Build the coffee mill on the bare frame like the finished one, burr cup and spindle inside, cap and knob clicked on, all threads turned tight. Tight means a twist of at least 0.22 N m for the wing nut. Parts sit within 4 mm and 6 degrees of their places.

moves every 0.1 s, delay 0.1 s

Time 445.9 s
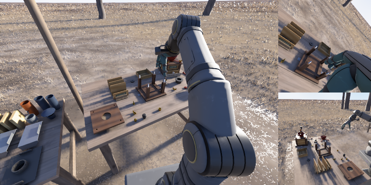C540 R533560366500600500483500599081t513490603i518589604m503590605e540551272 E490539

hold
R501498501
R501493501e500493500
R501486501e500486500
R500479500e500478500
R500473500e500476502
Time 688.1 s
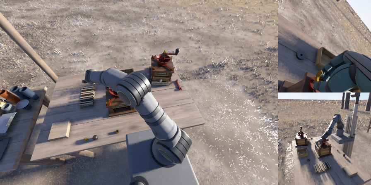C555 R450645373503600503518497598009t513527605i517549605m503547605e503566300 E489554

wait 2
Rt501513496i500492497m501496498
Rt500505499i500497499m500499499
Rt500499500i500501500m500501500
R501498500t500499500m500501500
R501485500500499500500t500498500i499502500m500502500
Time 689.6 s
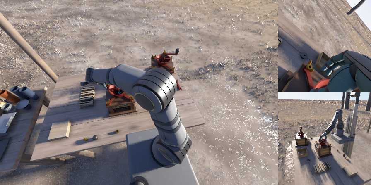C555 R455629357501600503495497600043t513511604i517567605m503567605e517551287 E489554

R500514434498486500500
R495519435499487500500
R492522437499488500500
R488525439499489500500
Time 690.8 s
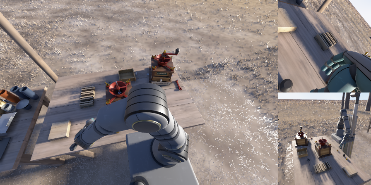C555 R440657295500600500458500591044t512511605i517567605m503567605e508553277 E489554

R490539491500498501500
R497524498
hold
R501502501
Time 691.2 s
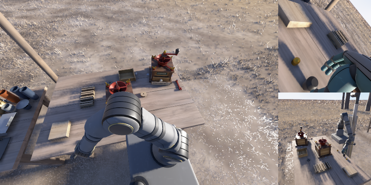C555 R436672290500600500456500590044t512511605i517567605m503567605e496562278 E489554

hold
hold
R501507501t500504499i500498500
R501515502t501512499i500493500m500497500
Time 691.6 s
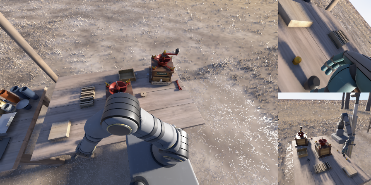C555 R436672290499600500456500590044t512511605i517567605m503567605e496562278 E489554

R501520501t500504500i500498500m500499500
R501518501t500498500i500501500
R501512501
hold
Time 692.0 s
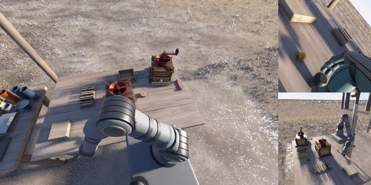C555 R436679290500600500456500590037t513516604i517565605m503566605e492566278 E489554

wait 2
Rt500503500i500497500m500498500
Rt500505500i500495500m500496500
hold
Rt500504500i500495500m500496500
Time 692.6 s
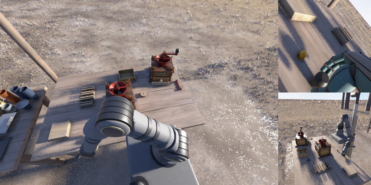C555 R436680290499600500456500590036t513515604i517563605m503565605e491567278 E489554

Rt500503500i500495500m500496500
Rt500503500i500495500m500496500
Rt500504500i500495500m500496500
Rt500499500i501500500m500496500
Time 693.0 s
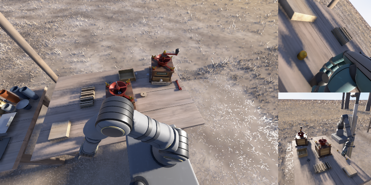C555 R436680290499600500456500590028t513519604i517558605m503560605e491567278 E489554

Ri500501500m500496501
Rm500496501
Rt500505500i500496500m500501500
Rt501510499i500493499m500500499
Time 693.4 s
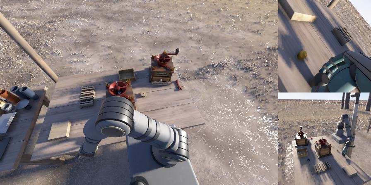C555 R436680290499600500456500590027t513517604i518558606m503556606e491567278 E489554

R501498501t501510498
R501492501t501509498i500494498m500498499
R501487501i499493498m500497499
R501488500
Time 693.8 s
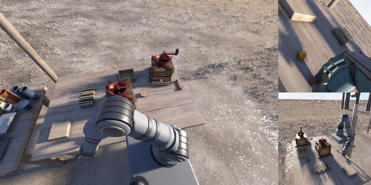C555 R436679290500600500456500590024t513520604i518556606m503557605e492566278 E489554

hold
hold
R500499501
hold
R500497501500501499500
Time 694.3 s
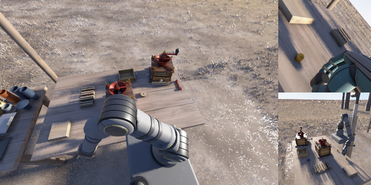C555 R436676290500600500456500590024t513520604i517556605m503556605e494564278 E489554

R498482499500504499500
R495463497500507500500
R496446497499509501500
R501437500499510500500
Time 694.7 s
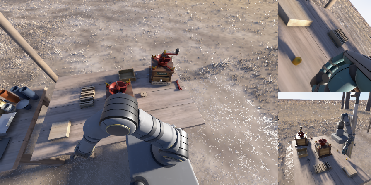C555 R435668290500600500461500592024t513520604i517556605m503556605e498560277 E489554

R509435507500511500500t500510498
R518437514500511500500t500511498i500492498m501497499
R528443523500511500500t500513497i500491497
R536449529500511500500m500496498
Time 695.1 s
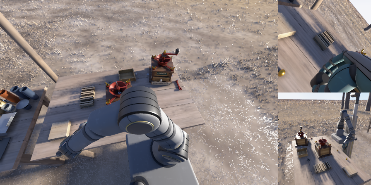C555 R437649291499600500472500596023t512520604i518556605m503556605e509553276 E489554

R542457534500511500500t501512497
R546464537500511500500t502512497
R549471540500511499500
R551475541500510499500
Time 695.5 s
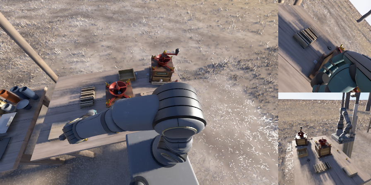C555 R450633302499600500485500599023t512520604i518555605m503556604e526546272 E489554

R552480543500510499500
R553483543500509500500
R553486543500509500500
R554488543500509500500
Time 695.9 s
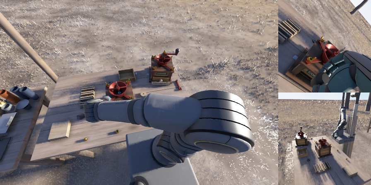C555 R471624318499600500498500600023t512520604i518555605m503556604e542545264 E489554

R554491543501509500500
R554493543501508500500
R554495543500508499500
R554497544500507499500
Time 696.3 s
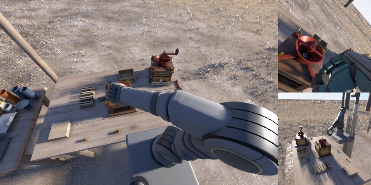C555 R490621333498600500508500600023t512520604i518555605m503556604e548546260 E489554

R554499544500507500500
R554500544501507500500
R555501543501507500500
R555503543501507499500
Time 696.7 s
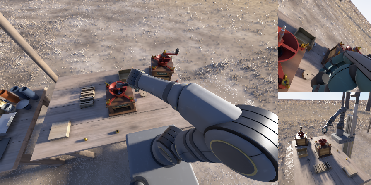C555 R506621346498600500516501599023t512520604i518555605m503556604e548546260 E489554

R554504544500506500500
R554506544500506500500
R554507544501506500500
R554509543501506499500
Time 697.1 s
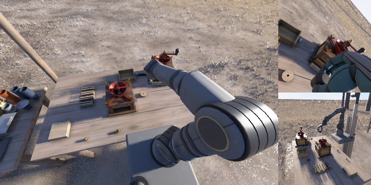C555 R526622361498600499523501597023t512520604i518555605m503556604e545545266 E489554

R553510543501505499500
R553512543501505500500
R553513543501504500500
R553515543501504500500
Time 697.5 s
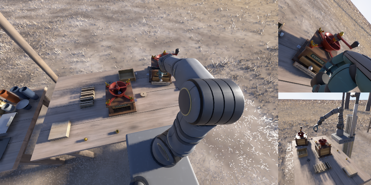C555 R545625376498600500530501595023t512520604i518555605m503556604e539546279 E489554

R552518543500504500500
R551521543500503500500
R550524542501503500500
R549526541501503500500
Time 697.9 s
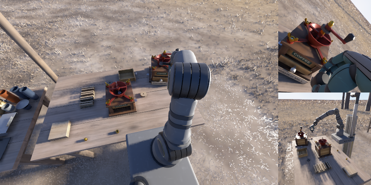C555 R564631390498600500534501594023t512520604i518555605m503556604e537551297 E489554

R547530539
R545534538501502500500
R542540536501502501500
R538546533501502501500
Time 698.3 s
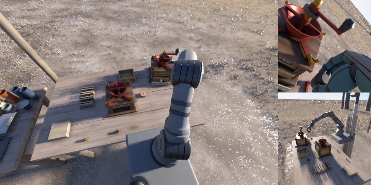C555 R581641404499600500537500593023t512520604i518555605m503556604e545562313 E489554

R531553527
R523558520501501500500
R513554513501501500500
R505544507
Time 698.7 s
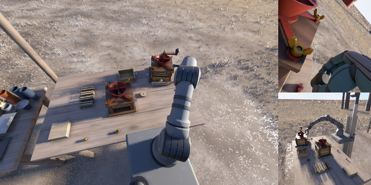C555 R594658413499600500539500592023t512520604i518555605m503556604e555579324 E489554

R500527503
Rt502509498i499495499m501498500
hold
hold
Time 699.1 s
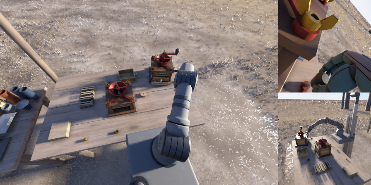C555 R596670415499600501540500592023t512520604i518556605m503556604e557587327 E489554

hold
hold
hold
R499500500
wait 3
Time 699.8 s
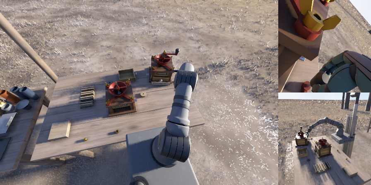C555 R595670415499600501540500592024t513520604i517556605m504556605e557587327 E489554

R499503500499500500500
R499506500t500508498
R499510500
R500510500
R500507501
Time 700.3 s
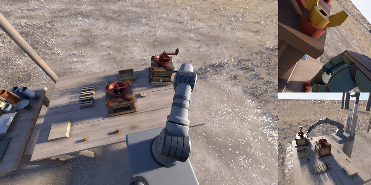C555 R595672415499600500540500592024t513520604i517556605m504556605e557588327 E489554

hold
R500501500
hold
hold
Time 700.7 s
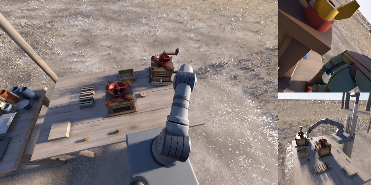C555 R595674415499600500540500592024t513520604i517556605m504556605e557590328 E489554

R500505500
R500509500
R501509500
hold
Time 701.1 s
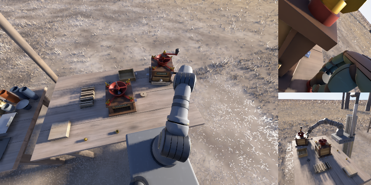C555 R595676415499600500540500592024t513520604i517556605m504556605e558591328 E489554

hold
R500500500
hold
Rt500506499i500495499m500498499
Rt500502500i500498500m500499500
Rt500499500i500501500m500501500
Rt500499500i500502500m500502500
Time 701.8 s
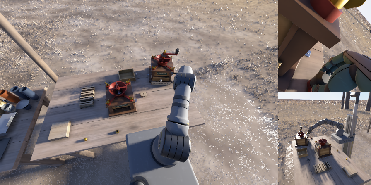C555 R595677415499600500540500592025t513519604i518557606m504557605e558591328 E489554

Rt500498500i500502500m500502500
Rt500498500i500503500m500503500
R500498500t500495500i500507500m500507500
R500490500t500493500i500509500m500509500
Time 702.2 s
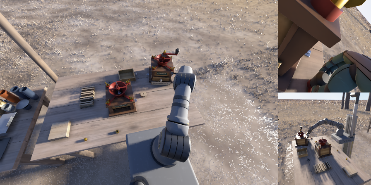C555 R595677415499600500540500592029t513518604i518559606m504559605e558591328 E489554

R500482500
R500477500
R500478500
R500485500
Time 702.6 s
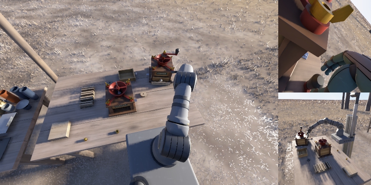C555 R595672415499600500540500592043t513512604i518567606m504567605e557589327 E489554

hold
hold
hold
hold
Rt513507501i500508499m500504501
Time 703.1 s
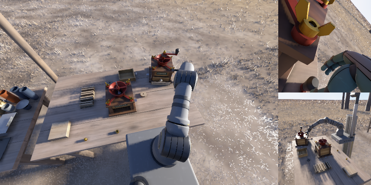C555 R595668415499600500540500592044t513511604i518568606m504568605e557587327 E489554

Rt534523495i502525495m500517502
Rt545542482i503541486m500536497
Rt533556467i504542479m500550485
Rt500559461i503525485m500539483
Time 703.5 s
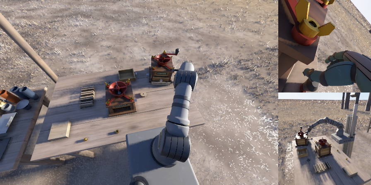C555 R595668415499600500540500592046t553537597i520599598m503593606e557587327 E489554

Rt488540472i502511491
Rt489520485i501505495m500509492
Rt497503498i497494505m500499501
Rt498488508i492470519m499467515
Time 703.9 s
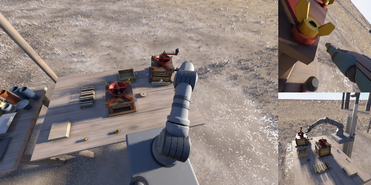C555 R595668415499600500540500592023t550586563i522618585m503624590e557587327 E489554

Rt490475512i492441523m500427504
Rt480465507i496433513m502421474
Rt474463497i499452502m503447458
Rt480473494i500477498
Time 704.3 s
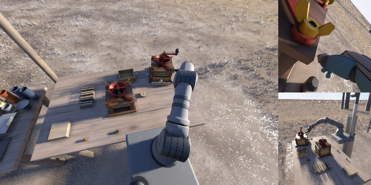C555 R595668415499600500540500592000t536560574i514557608m504545585e557587327 E489554

Rt487486496
Rt495494498i500497499m500499496
Rt498497499
R500501499503500499500t499499499i501497499
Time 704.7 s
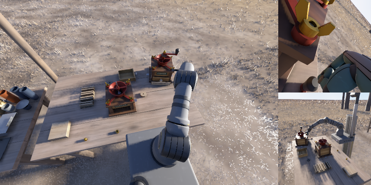C555 R595668415499600500540500592000t520539569i514543605m505537563e557587327 E489554

R500502498506500497500t499499499i500499500
R500503496509500495500
R500504496510500494500t499499499
R500504497509500495500t499500500
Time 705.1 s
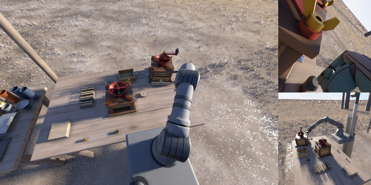C555 R595669414503600508539492592000t519537568i514541605m505537562e557584326 E489554

R500504497507500497500t499500500i500499500
R500504498504500498500
R500507499
R500509500
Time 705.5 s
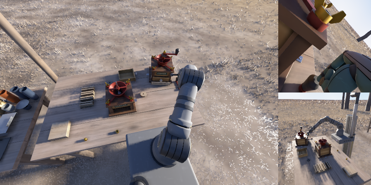C555 R595671414507599516539483591000t518537568i514540604m505537562e560582324 E489554

R500510500
R500512499
R500515499i500502501
R500515499
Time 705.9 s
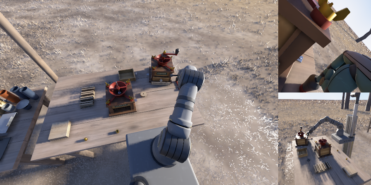C555 R596672415507598517539482590000t518537568i515538604m505537562e561583325 E489554

hold
Ri499504501
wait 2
R500505499i499505502
R500496499i499506502
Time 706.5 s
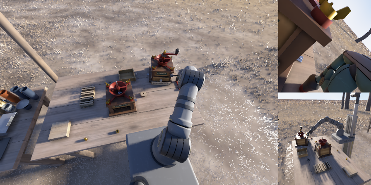C555 R596672415507598517539481590000t518537568i515537604m505537562e561584325 E489554

R500484499i499504501
R501473496499501500500i499504501
R501466485500501500500i500501500
R499467473501502500500
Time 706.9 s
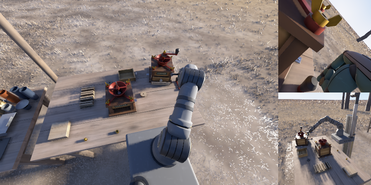C555 R595668413507599516539483590000t518537568i514540605m505537562e559580323 E489554

R493472460501502500500
R485478453501503499500i500501500
R472484455i500501500
R461490463500503500500i500501500
